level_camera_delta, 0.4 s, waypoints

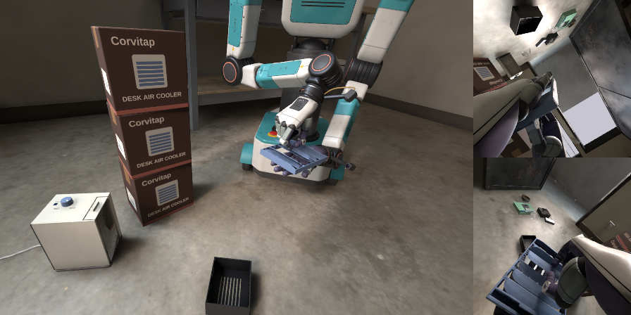R 164 267 540, 2 100 -2, -80 0 -60, 0, tips 18 35 104, 19 60 104, 7 33 73, -8 29 66, -17 31 59. L 195 237 521, -32 -86 -41, 75 -49 45, 26, tips 56 -104 74, 27 -141 91, 5 -150 97, -18 -142 93, -40 -121 80. Camera 575, 3 49 87, 100 -5 0

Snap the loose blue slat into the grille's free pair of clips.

R500517500496500496500t501503498i501496498m500500501r500500498l501500501 L500500500500500500501t500500500i500500501m500500500r500501500l500500500
